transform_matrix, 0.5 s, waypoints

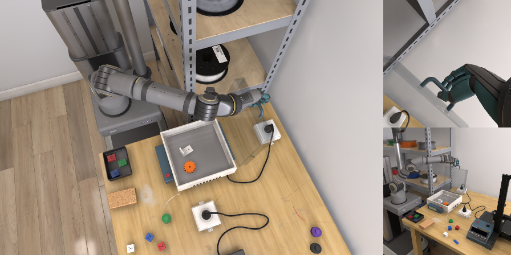R 400 487 1087, -2 53 -85, 0 85 53, 14, tips 13 26 105, 18 53 106, 3 53 105. Camera 735 154 1821, -40 12 -91, 32 95 -1
matrix: -1.000 0.001 -0.018 0.400 -0.009 0.849 0.528 0.487 0.016 0.528 -0.849 1.087; gripper: 0.014; thumb: 0.013 0.026 0.105; index: 0.018 0.053 0.106; middle: 0.003 0.053 0.105

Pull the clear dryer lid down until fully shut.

matrix: -1.000 0.001 -0.017 0.400 -0.008 0.849 0.528 0.488 0.015 0.528 -0.849 1.085; gripper: 0.002; thumb: 0.013 0.029 0.105; index: 0.018 0.042 0.105; middle: 0.004 0.043 0.105
